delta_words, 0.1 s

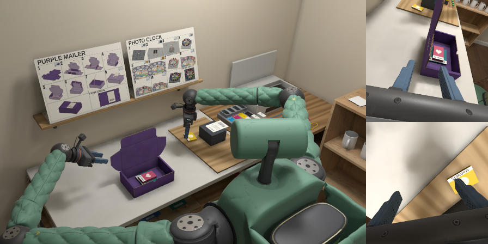R 62 1156 1673, -9 100 -1, -3 1 100, 99. L -327 1103 1349, 72 50 49, 58 -4 -81, 45. Base. Camera 1285, 2 55 84, 100 -4 0

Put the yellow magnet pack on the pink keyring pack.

R right 25 down 14 away 59 tipaway 1 ccw 12 L away 1 tipaway 0 B500500500
